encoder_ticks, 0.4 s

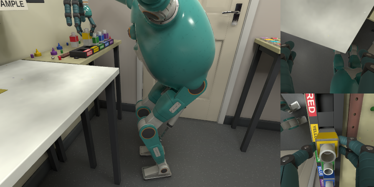R joints 124 79 -81 124 -74 86 -90, 421 -188 911, 0 -1 -100, 95 -31 0, 37, tips 0 -27 145, 12 27 146, -12 27 147. L joints 140 94 -79 129 -57 98 -22, 358 240 1015, 0 0 -100, 0 -100 0, 126, tips 0 75 145, 12 -74 147, -12 -74 147. Torso joints 365. Base. Camera 210 879 1056, -9 -88 -46, -100 10 1
3462,2947,1124,3464,1207,3030,1027,37,0,-27,145,12,27,146,-12,27,147,3644,3118,1147,3518,1397,3158,1795,126,0,75,145,12,-74,147,-12,-74,147,365,0,0,2048

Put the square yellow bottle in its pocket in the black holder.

3446,2933,1115,3477,1175,3020,1040,23,0,-16,142,12,19,144,-12,17,145,3644,3117,1147,3518,1397,3158,1796,126,0,75,145,12,-74,147,-12,-74,147,365,0,0,2048
